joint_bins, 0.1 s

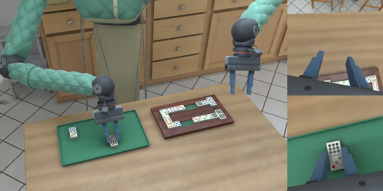R joints 44 20 -67 103 -155 80 48, 745 107 884, 47 19 -86, 37 -93 0, 27. L joints 91 89 -99 120 -116 56 43, 683 564 1105, 54 2 -84, 5 -100 0, 47. Torso joints 809. Camera 1547 276 1809, -76 -5 -65, -7 100 1

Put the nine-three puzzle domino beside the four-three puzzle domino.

129 128 128 131 129 131 129 43 128 128 128 128 128 128 128 108 128
